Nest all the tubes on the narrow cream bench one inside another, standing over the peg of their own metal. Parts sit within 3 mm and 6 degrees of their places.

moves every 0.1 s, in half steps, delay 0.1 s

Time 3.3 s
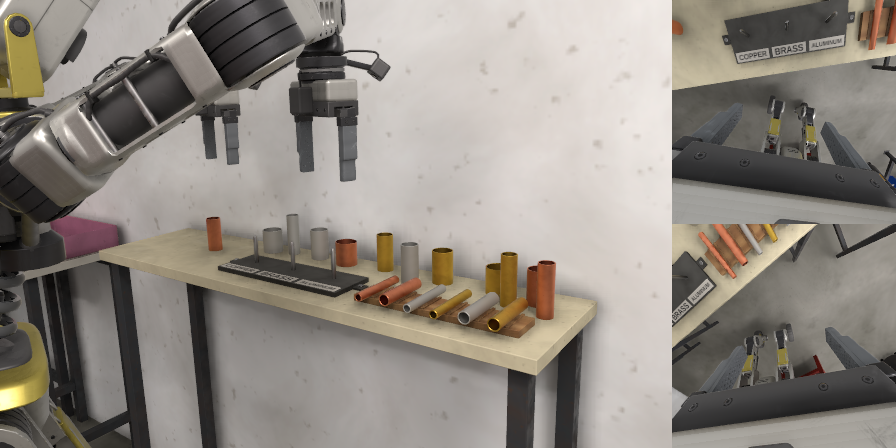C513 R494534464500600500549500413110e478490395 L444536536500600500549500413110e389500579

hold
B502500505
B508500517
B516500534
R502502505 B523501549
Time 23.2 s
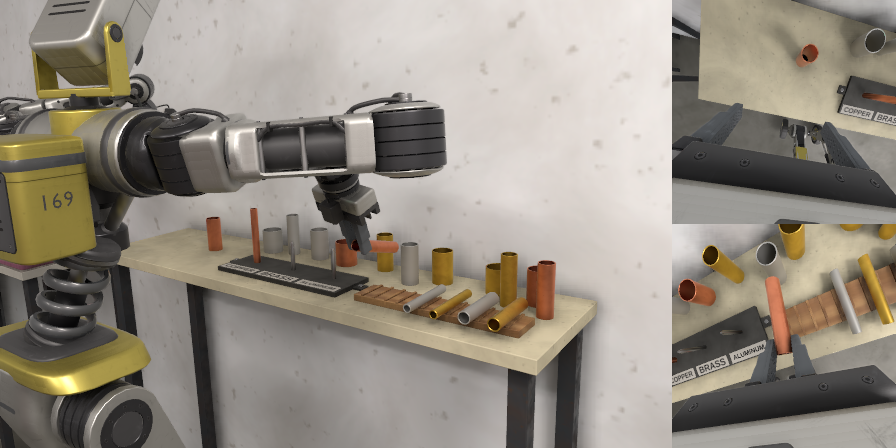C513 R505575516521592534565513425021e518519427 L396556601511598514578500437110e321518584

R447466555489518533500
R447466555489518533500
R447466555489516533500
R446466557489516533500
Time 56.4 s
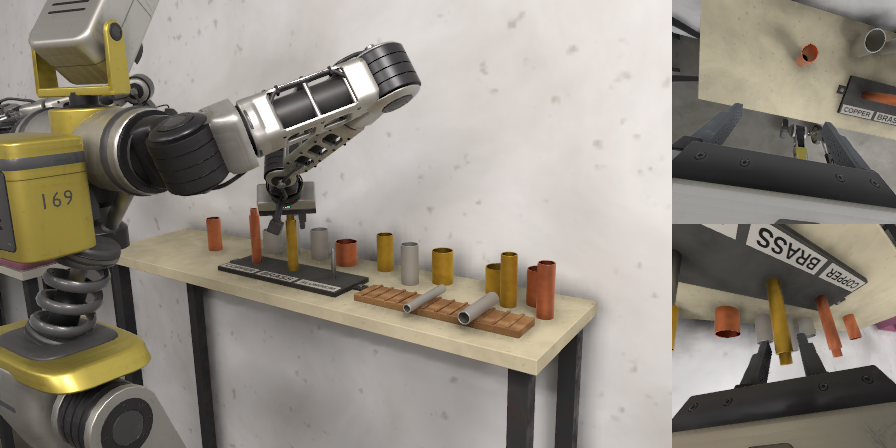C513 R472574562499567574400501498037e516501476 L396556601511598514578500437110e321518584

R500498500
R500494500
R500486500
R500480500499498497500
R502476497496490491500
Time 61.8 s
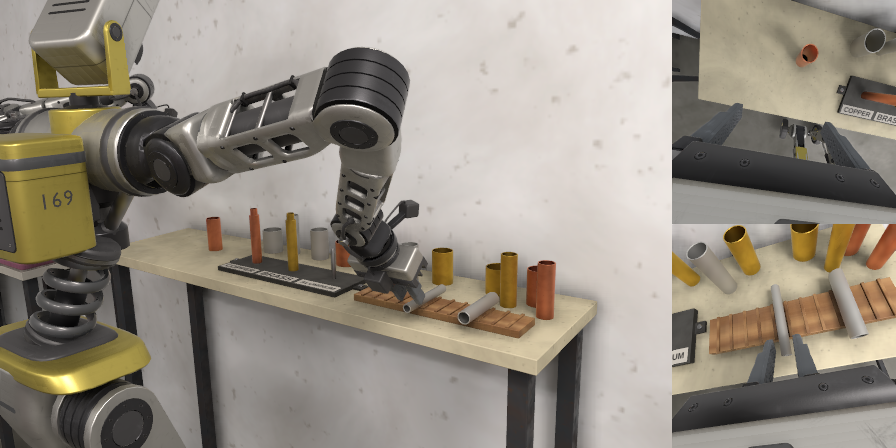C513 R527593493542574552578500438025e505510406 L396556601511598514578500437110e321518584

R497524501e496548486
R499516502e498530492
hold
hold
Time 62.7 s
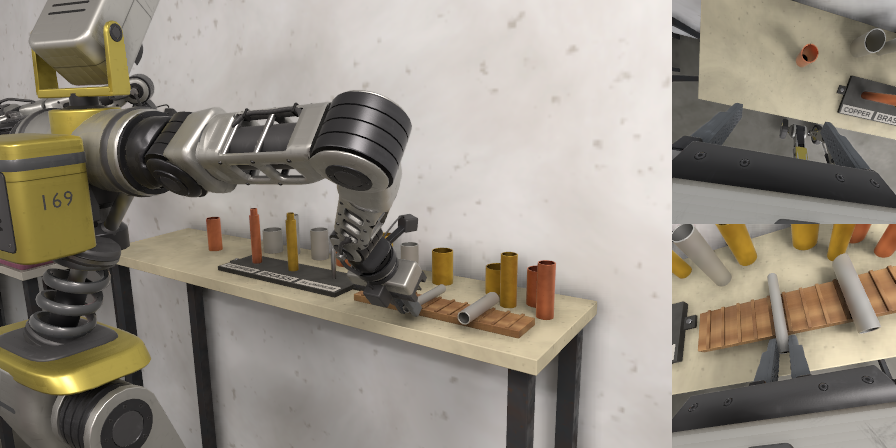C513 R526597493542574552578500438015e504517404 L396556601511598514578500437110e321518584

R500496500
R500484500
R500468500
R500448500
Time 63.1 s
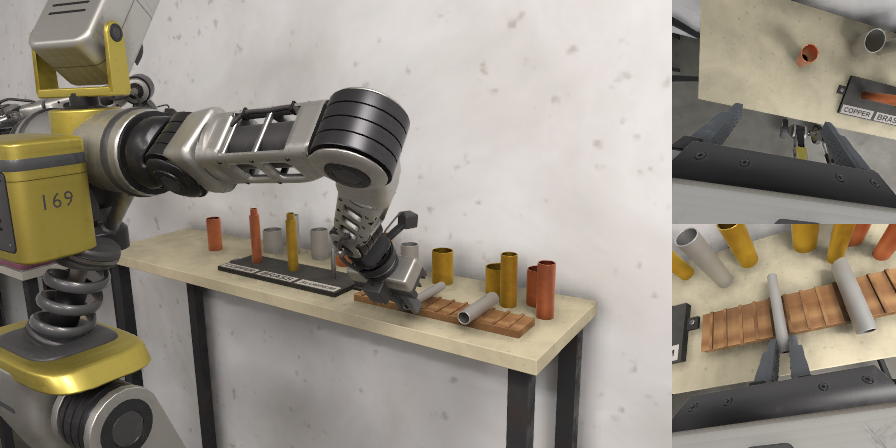C513 R526594493542574552578500438015e503515403 L396556601511598514578500437110e321518584

R502442501
R502452501
R500470500
hold
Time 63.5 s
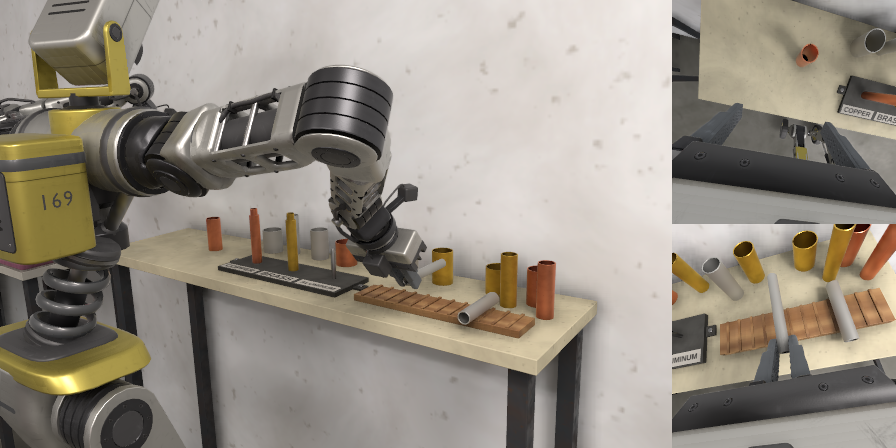C513 R527584493542574552578500438015e500511400 L396556601511598514578500437110e321518584

R500496500
hold
hold
R499498506498502503500
R493494512497506510500
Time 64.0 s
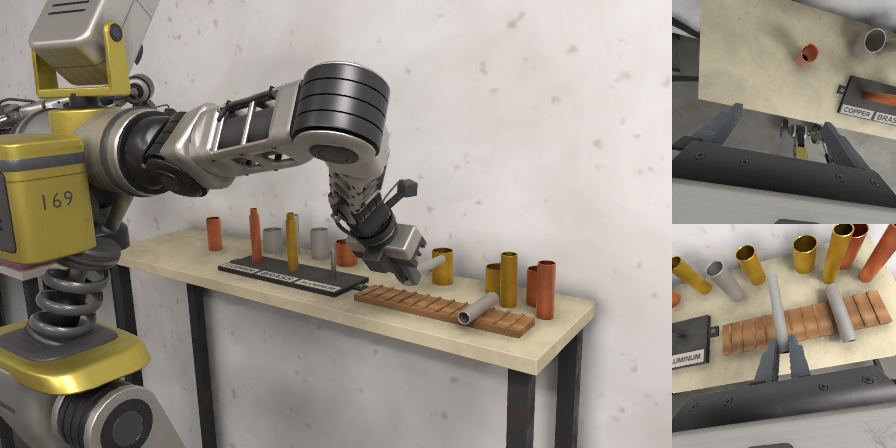C513 R526583493541575552578500437015e500510400 L396556601511598514578500437110e321518584

R487488520492512518500
R481482530490514526500
R476478535490516531500
R475478537489518533500
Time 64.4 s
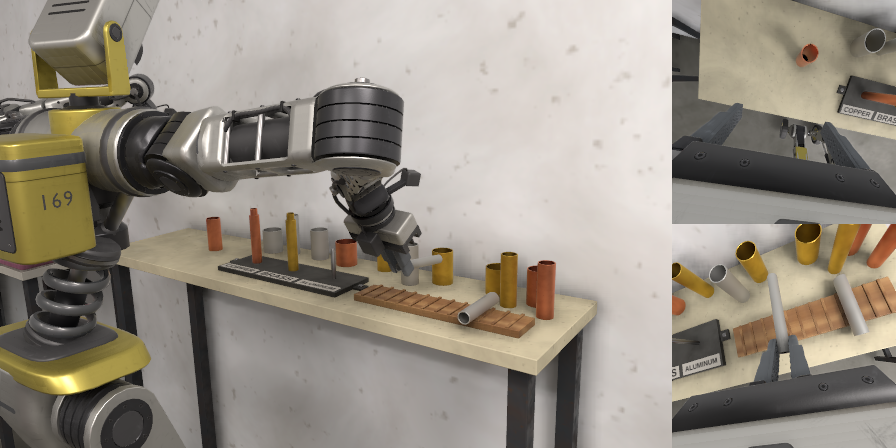C513 R523580499532584543570509429015e505517405 L396556601511598514578500437110e321518584

R472476537487518532500
R472476537487518532500
R473476536489518533500
R475476537489518533500
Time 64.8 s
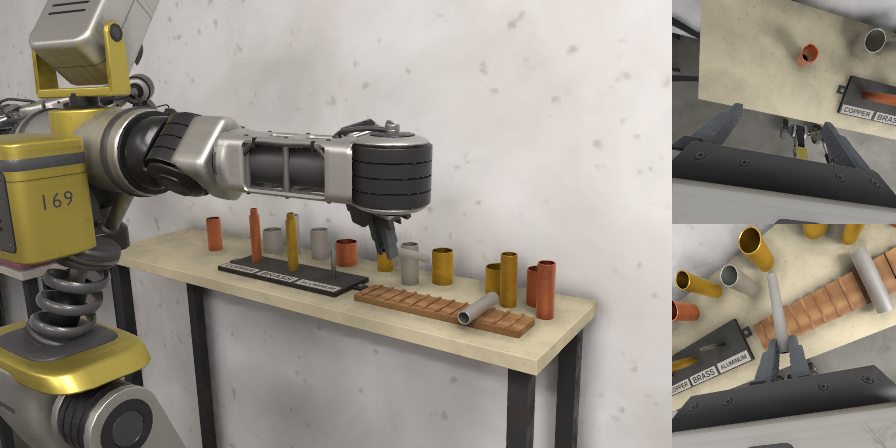C513 R517574507515594532556518419015e514530418 L396556601511598514578500437110e321518584

R474474538487516532500e530534574
R472474537487516532500
R472474537487518532500
R472474537489518533500
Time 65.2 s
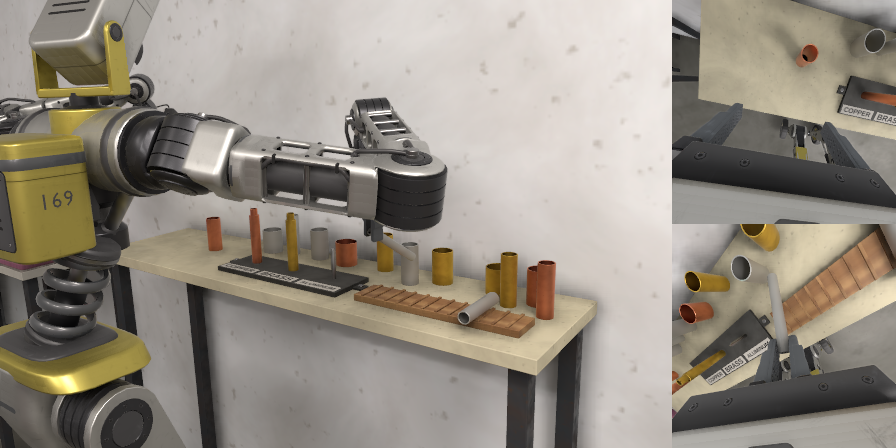C513 R511569515495597522540522411015e520536434 L396556601511598514578500437110e321518584

R474472538489518533500
R473472540489518533500
R473472540487518532500
R471472539487518532500
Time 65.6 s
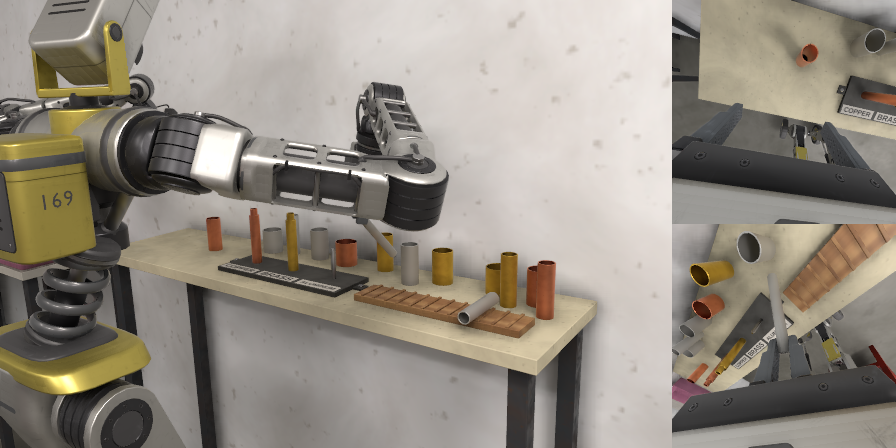C513 R505563524473595515522521405015e522538449 L396556601511598514578500437110e321518584

R472472537489518533500
R474472538490518531500e502484542
R476472539490518531500e500486541
R474472538489518533500e497494542
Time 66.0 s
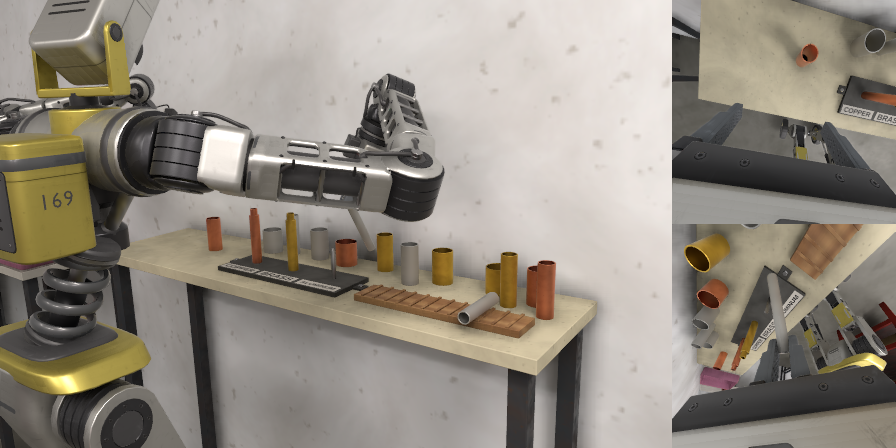C513 R500556532453588512505516401015e522537459 L396556601511598514578500437110e321518584

R474476538489518533500
R475476537487518532500
R478478536489518533500
R480484532491516529500
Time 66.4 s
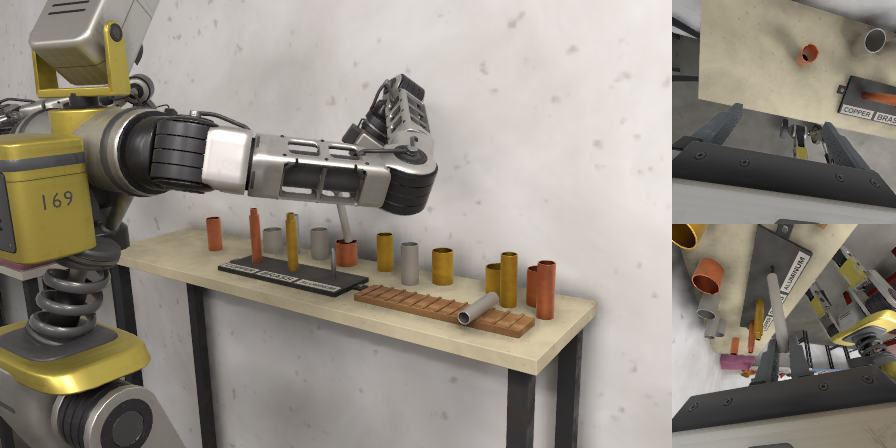C513 R494551540435575512489506401015e520537468 L396556601511598514578500437110e321518584

R486498522493512521500
R491510511494508515500
R496516503
R500516500499502502500
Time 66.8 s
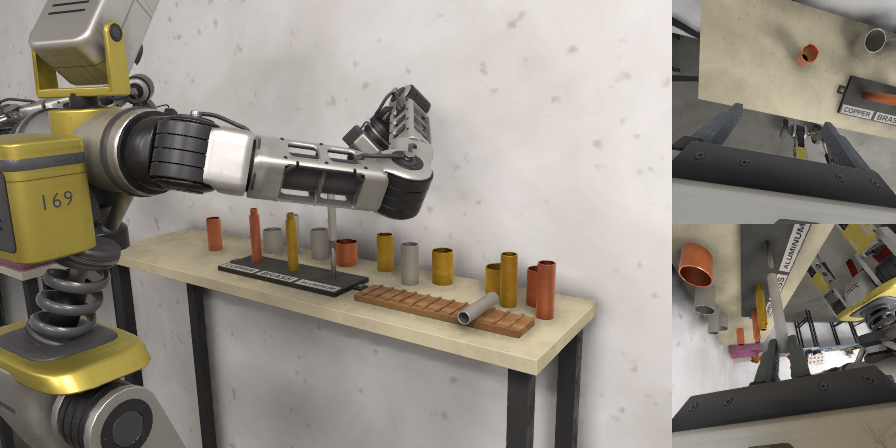C513 R492552543427567513482500402015e520539469 L396556601511598514578500437110e321518584

R500510500
R500504500
hold
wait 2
R501506498
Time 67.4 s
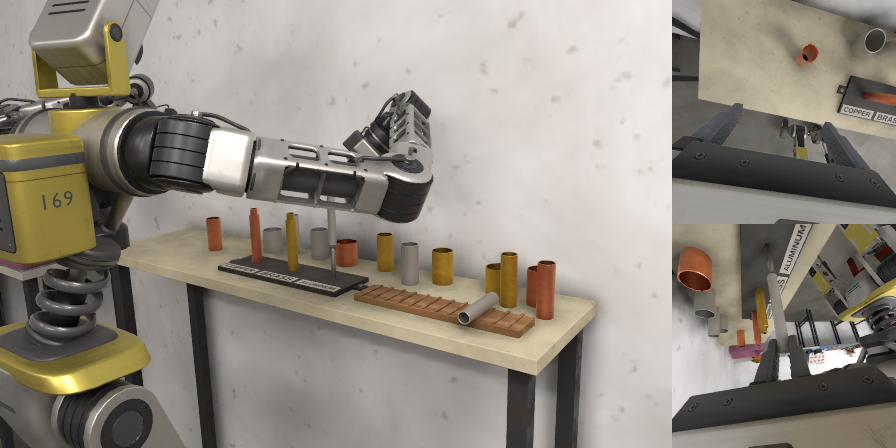C513 R492554543427567514481500402015e519540469 L396556601511598514578500437110e321518584

R502512497502500501500
R502520497
R501522498
R500526500
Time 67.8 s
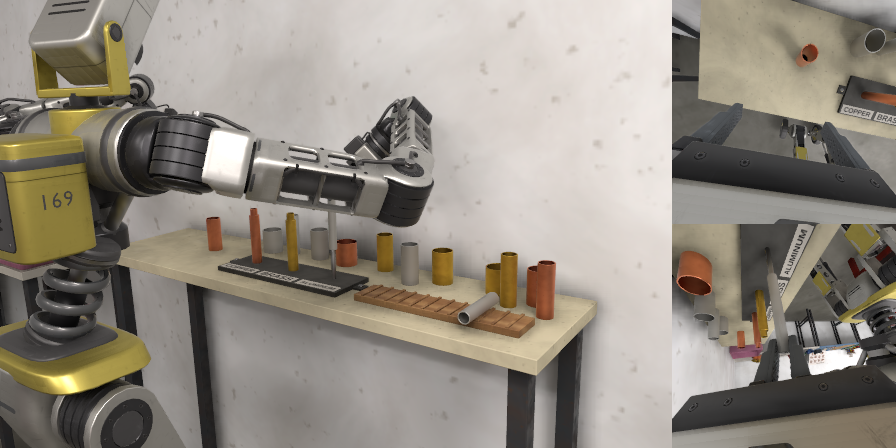C513 R492557543427567514481501402015e519542467 L396556601511598514578500437110e321518584

R500532500
R500540500
R500546500
R500542500
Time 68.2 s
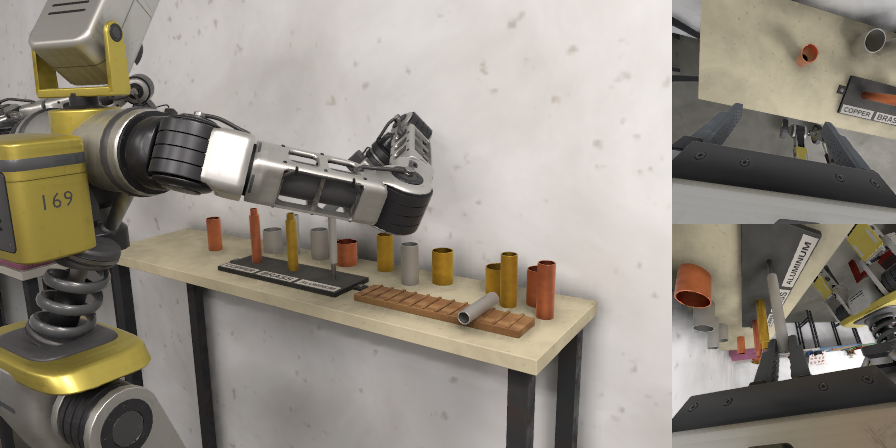C513 R492566543427567514482500402015e519546466 L396556601511598514578500437110e321518584

R500536500
R500524500
R500516500
hold
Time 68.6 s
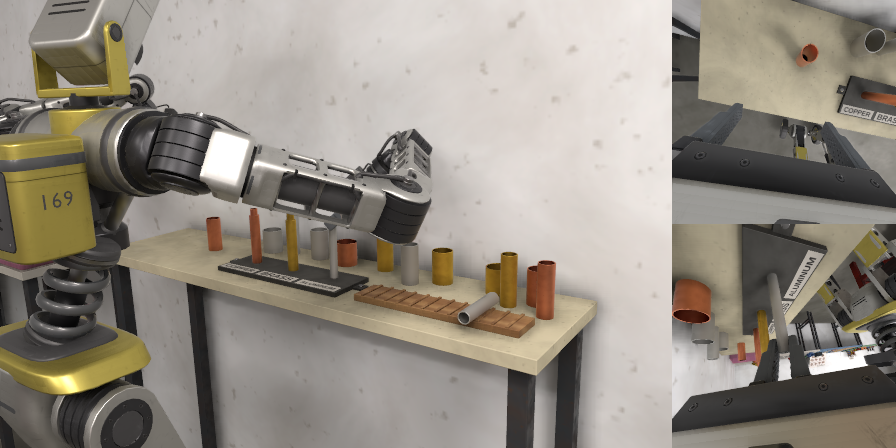C513 R492571543427567514481501402015e518548466 L396556601511598514578500437110e321518584

hold
hold
R500504500500500500516
hold
hold
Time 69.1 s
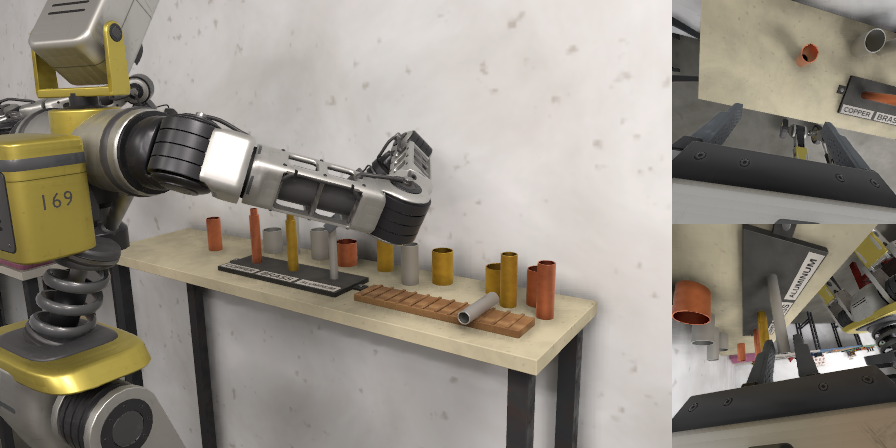C513 R492572543427567514482501402031e518548466 L396556601511598514578500437110e321518584

R500498500
R500496500
R500494500
R501488498499500497500
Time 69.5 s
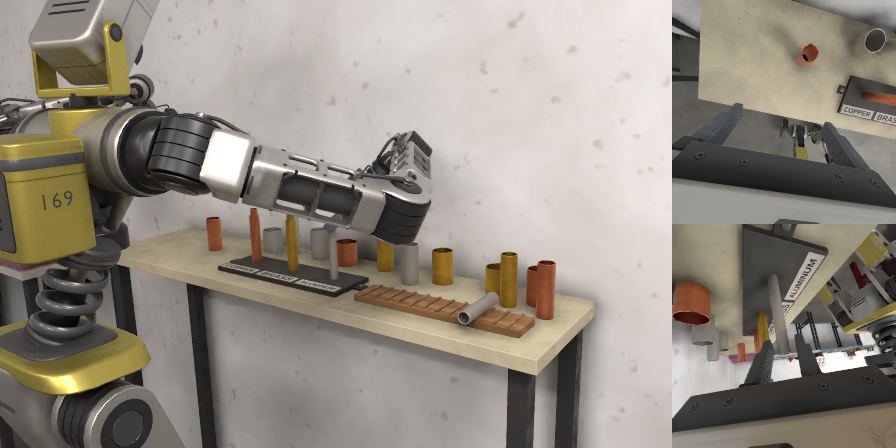C513 R492571543427567514482501402031e518548466 L396556601511598514578500437110e321518584

R504478497500498496500
R518472492501494489503
R541472479502486480500
R565478465504482472500
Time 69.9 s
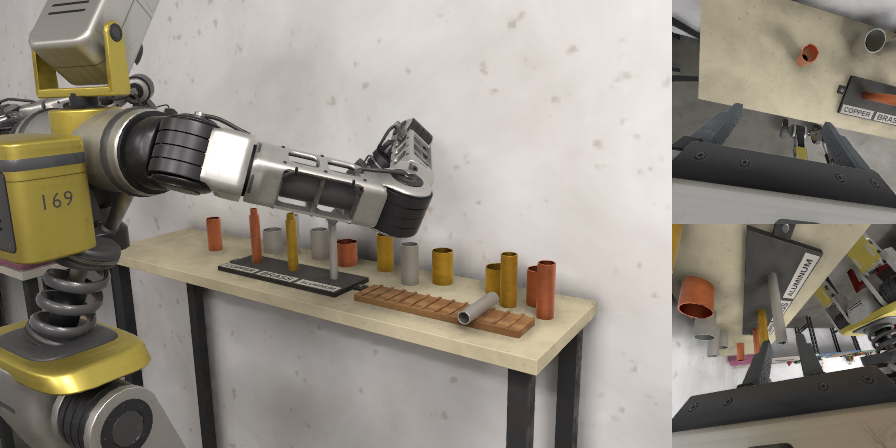C513 R497566541432573511487503401034e519544466 L396556601511598514578500437110e321518584

R583490454504480468500
R594500449505480466504e515452469
R602506449505480466500e514448467
R605508446504480468500e509462468
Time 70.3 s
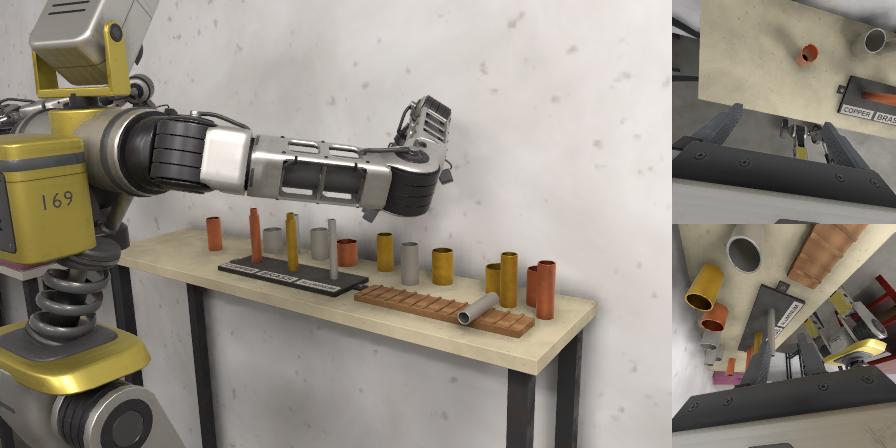C513 R516565530450587505503508400038e522534460 L396556601511598514578500437110e321518584

R605508446504478468500e506466469
R605508446505478466505e506468469
R605508446503480465500
R604508448503480465500
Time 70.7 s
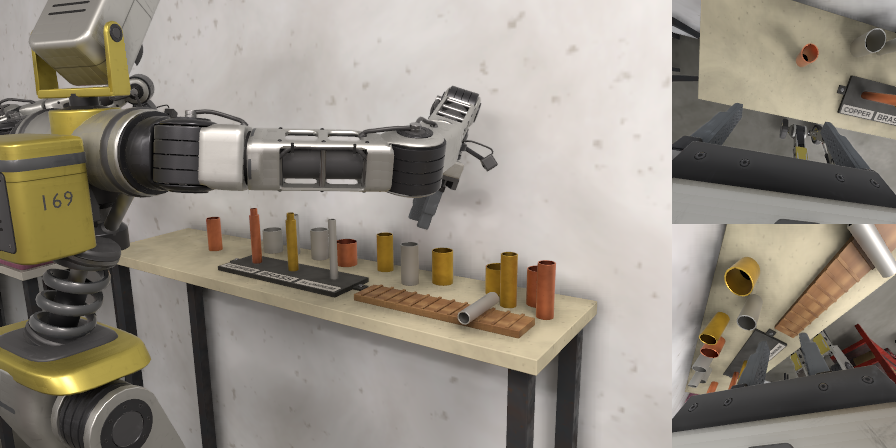C513 R536567520469595502518508402043e523529455 L396556601511598514578500437110e321518584

R606506449505480466500
R603508450504480468504
R601510451504478468500
R587514459504480468500
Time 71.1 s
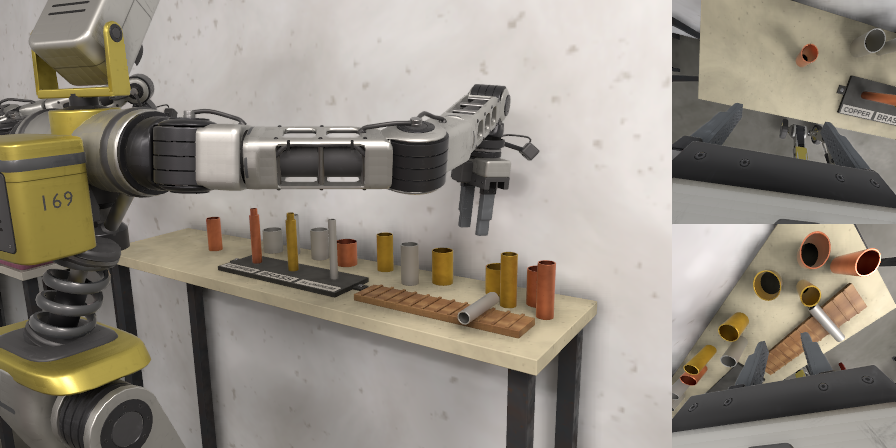C513 R561569507496600503536504407047e523527448 L396556601511598514578500437110e321518584

R567516471503484474500
R539518483503490483500
R517518494500496491500
R503512499500498496503
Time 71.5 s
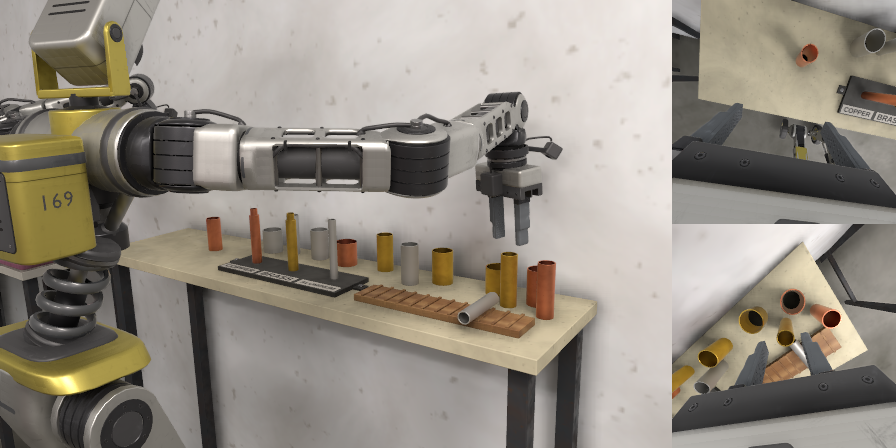C513 R571572503509599504544500410047e522528444 L396556601511598514578500437110e321518584

R499506502
hold
hold
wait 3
R500510500
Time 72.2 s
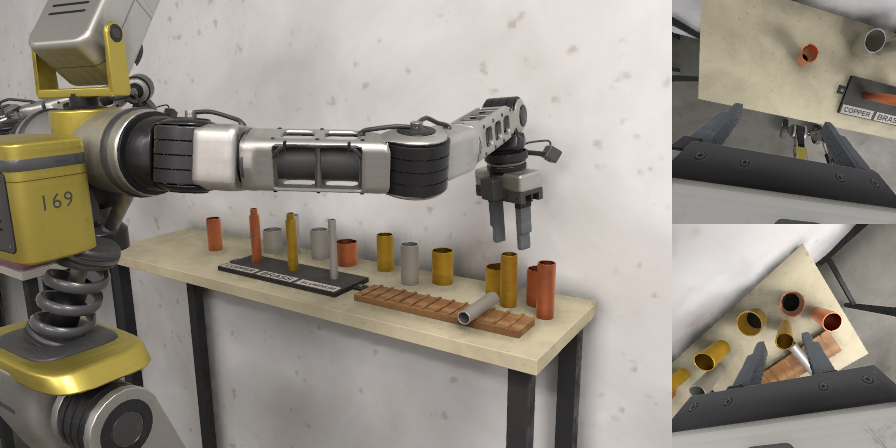C513 R571573503510599505545500410050e522528443 L396556601511598514578500437110e321518584

R498522499
R498536499
R498540499
R500532500
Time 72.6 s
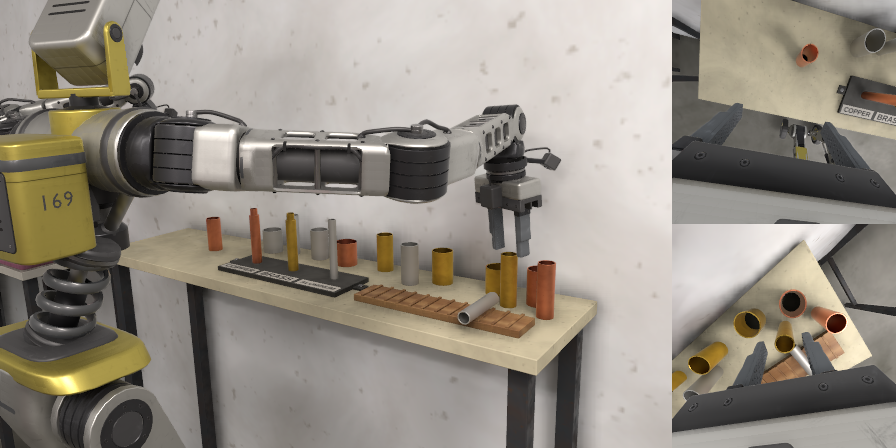C513 R571579503510599505545500410050e522530443 L396556601511598514578500437110e321518584

R500520500
hold
hold
R500500500
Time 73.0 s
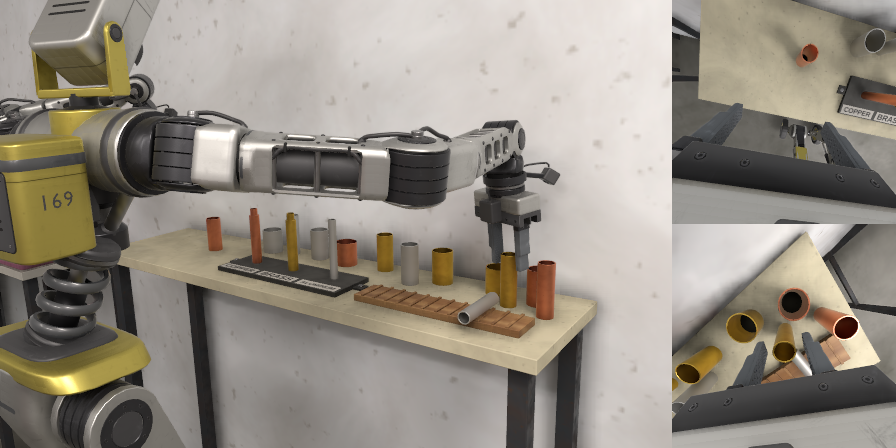C513 R571582503510599505545500410050e522531443 L396556601511598514578500437110e321518584

R500500500500500500460
R500500500500500500460
R500500500500500500460
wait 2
R500500500500500500465
hold
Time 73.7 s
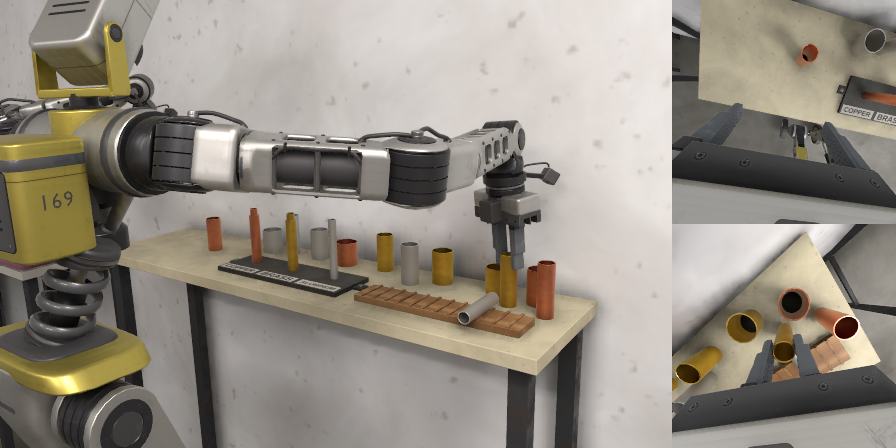C513 R571582503510599505545500410028e522531443 L396556601511598514578500437110e321518584

hold
R500494500
R500482500
R500462500
R500442500
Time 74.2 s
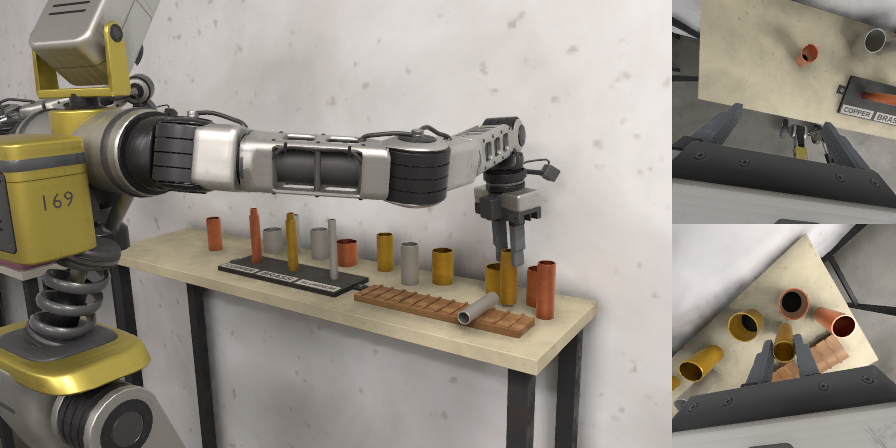C513 R571579503510599505545500410028e522530443 L396556601511598514578500437110e321518584

R500440500
R500454500
R500474500
hold
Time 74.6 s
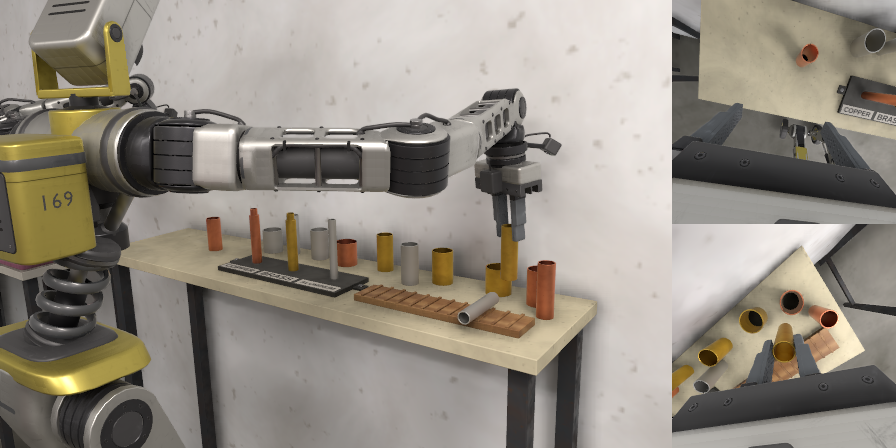C513 R571569503510599505544500410028e522527443 L396556601511598514578500437110e321518584

R499498502
hold
hold
R497484501
R493468505500498500500
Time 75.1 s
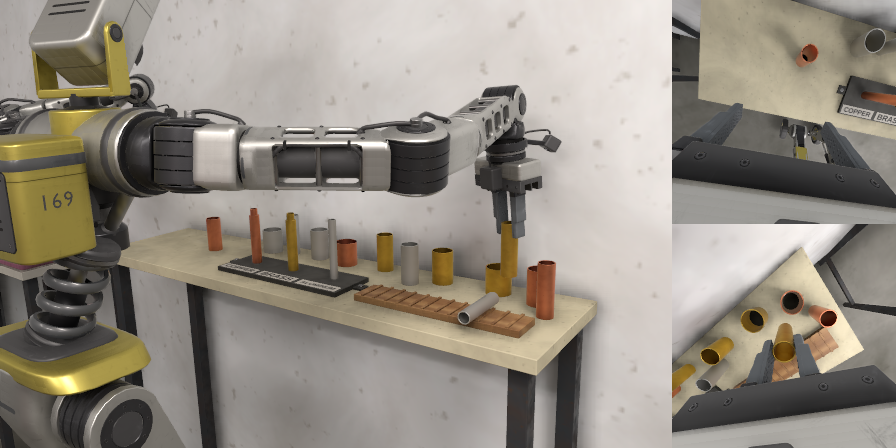C513 R571568503510599504544500410028e523527444 L396556601511598514578500437110e321518584

R473448515500496500500
R452438528500494500500
R431442542500492500500
R415456549499492502500
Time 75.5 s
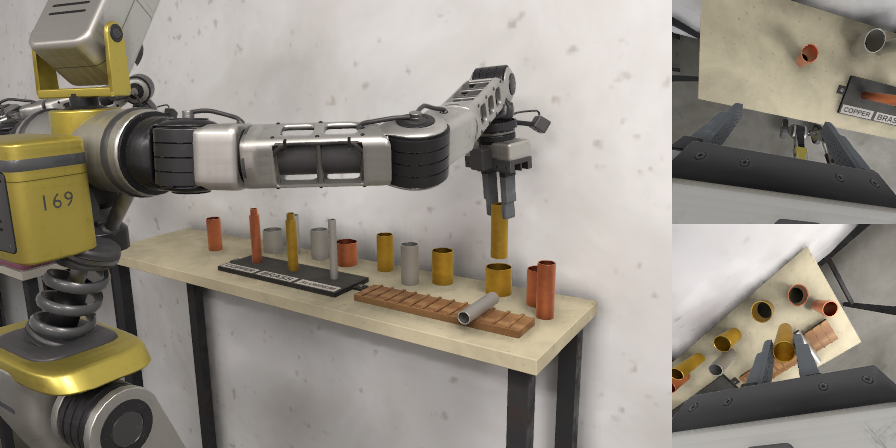C513 R565559506510599505547500412028e523524445 L396556601511598514578500437110e321518584

R410470551499494502500
R408478554500494500500
R408484554502494501500e501490528
R405486555502492501500e500476530
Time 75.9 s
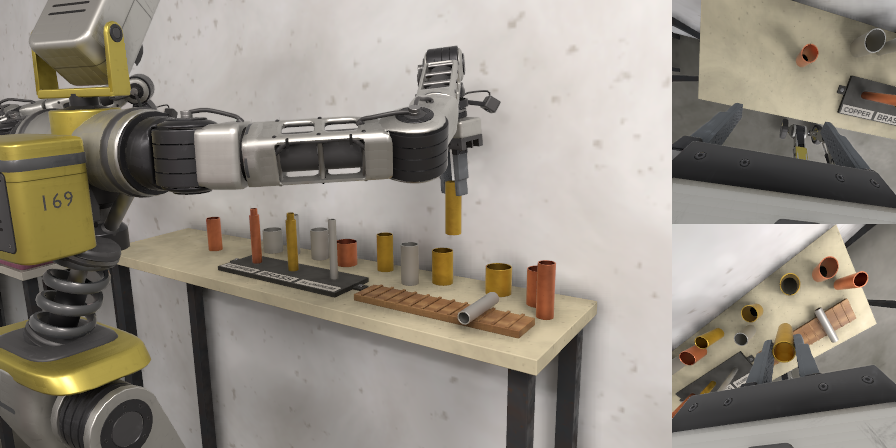C513 R544551519510599505552499415028e523522451 L396556601511598514578500437110e321518584

R405486555500494500500e498472540
R405486555500494500500e496472548
R407486556499494502500e493472553
R408486554501494503500e490466556
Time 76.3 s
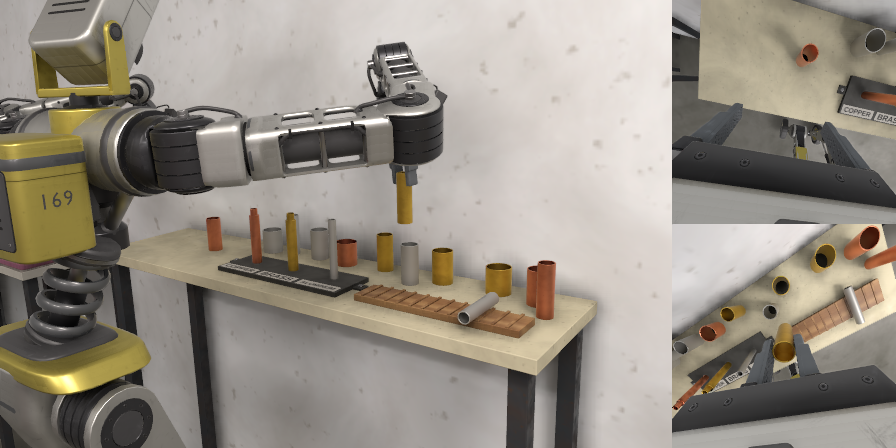C513 R524548531509599506556499417028e522516461 L396556601511598514578500437110e321518584

R408486554502494501500e486466558
R405486555500492500500e482472565
R405486555500492500500e476466569
R407486556500494500500e470468570
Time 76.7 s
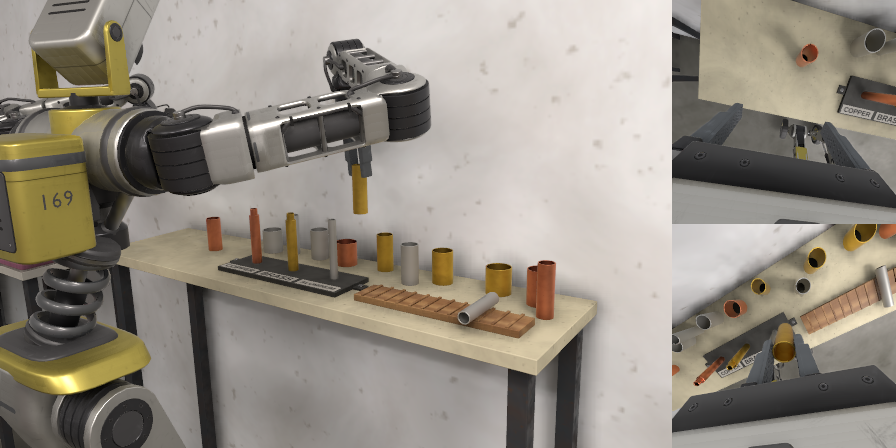C513 R503546543509599506560499420028e518509475 L396555601511598514578500437110e321518584

R408486554502494501500e466474570
R406488553502494501500
R412492552500494500500
R419496547500494500500
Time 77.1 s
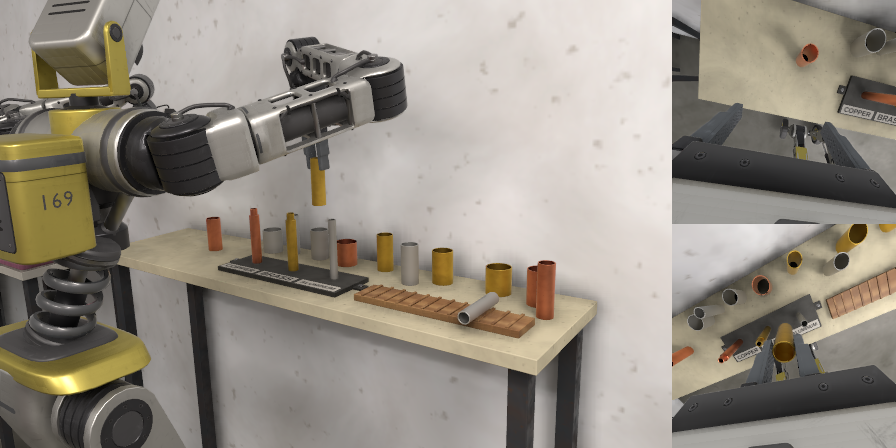C513 R483543554508599506563500423028e510504490 L396556601511598514578500437110e321518584

R443508532502494501500
R470518517
R490522506
R498516503
